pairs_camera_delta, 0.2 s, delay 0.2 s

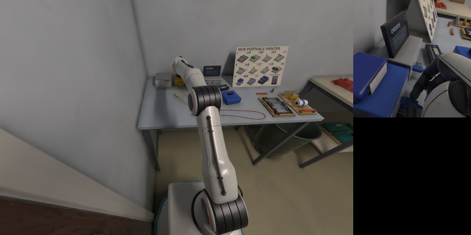R 149 -266 979, -1 29 96, 100 -3 2, 1, tips 24 51 155, 25 83 157, 10 64 89, -15 61 79, -32 59 72. Base. Camera 562, 0 -68 -73

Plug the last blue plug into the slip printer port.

position x=-1 y=+3 z=-2 rotation rx=+0.2 ry=+0.2 rz=+0.2 grip=-1 thumb thumb_x=+4 thumb_y=+22 thumb_z=-11 index index_x=+5 index_y=-21 index_z=-13 middle middle_x=+0 middle_y=+0 middle_z=+0 ring ring_x=+0 ring_y=+0 ring_z=+0 little little_x=+1 little_y=+0 little_z=+0 | base forward=+0 left=+0 turn_left=+0.0
